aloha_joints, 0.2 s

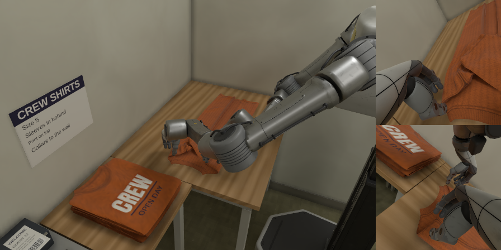R joints 42 -8 -80 74 5 -78 80, 489 242 58, -5 -1 -100, 97 24 -5, 32, tips 15 26 134, 25 75 135, 6 75 135, -12 76 131. L joints 38 52 -63 87 60 -27 3, 674 274 57, 6 -5 -100, -76 65 -8, 32, tips 15 -26 134, 25 -75 135, 6 -75 136, -11 -75 132. Torso joints 856. Base. Camera 85 1054 854, 45 -69 -56, -84 -54 0
[0.662, 0.906, -1.107, 1.517, 1.041, -0.472, 0.055, 0.31, 0.015, -0.026, 0.134, 0.025, -0.075, 0.135, 0.006, -0.075, 0.136, -0.011, -0.075, 0.132, 0.736, -0.134, -1.396, 1.299, 0.086, -1.365, 1.399, 0.31, 0.015, 0.026, 0.134, 0.025, 0.075, 0.135, 0.006, 0.075, 0.135, -0.012, 0.076, 0.131, 0.856, 0.000, 0.000, 0.000]

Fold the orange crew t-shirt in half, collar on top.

[0.662, 0.904, -1.105, 1.519, 1.035, -0.476, 0.060, 0.31, 0.014, -0.026, 0.134, 0.025, -0.075, 0.135, 0.006, -0.075, 0.135, -0.011, -0.075, 0.132, 0.735, -0.131, -1.396, 1.303, 0.085, -1.365, 1.398, 0.31, 0.014, 0.026, 0.134, 0.025, 0.074, 0.135, 0.007, 0.076, 0.135, -0.012, 0.075, 0.131, 0.856, 0.000, 0.000, 0.000]
